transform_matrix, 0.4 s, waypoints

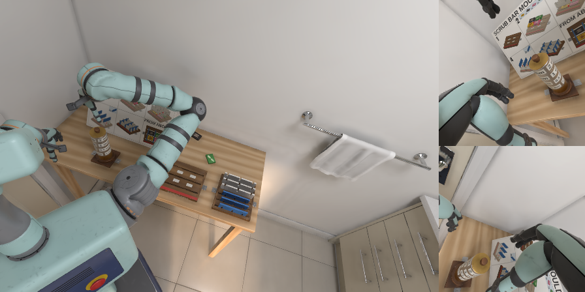R 402 -238 341, 0 1 -100, 100 5 0, 80, tips 12 -7 104, 18 86 105, 4 85 105. L 390 -101 235, 0 0 -100, -91 40 0, 70, tips 12 2 104, 18 -81 105, 3 -81 105. Base. Camera -186 -141 893, 36 -53 -77, -62 -75 23
right matrix: -0.052 0.999 0.002 0.402 0.999 0.052 0.007 -0.238 0.007 0.002 -1.000 0.341; gripper: 0.080; thumb: 0.012 -0.007 0.104; index: 0.018 0.086 0.105; middle: 0.004 0.085 0.105
left matrix: -0.404 -0.915 0.003 0.390 -0.915 0.404 0.004 -0.101 -0.005 -0.001 -1.000 0.235; gripper: 0.070; thumb: 0.012 0.002 0.104; index: 0.018 -0.081 0.105; middle: 0.003 -0.081 0.105
base: 0.000 0.000 0.000

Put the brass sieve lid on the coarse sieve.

right matrix: 0.000 1.000 0.001 0.388 1.000 0.000 0.008 -0.238 0.008 0.001 -1.000 0.366; thumb: 0.012 -0.007 0.105; index: 0.018 0.086 0.106; middle: 0.004 0.086 0.105
left matrix: -0.404 -0.915 0.003 0.390 -0.915 0.404 0.004 -0.101 -0.005 -0.002 -1.000 0.235; thumb: 0.013 0.002 0.104; index: 0.018 -0.080 0.105; middle: 0.003 -0.080 0.105
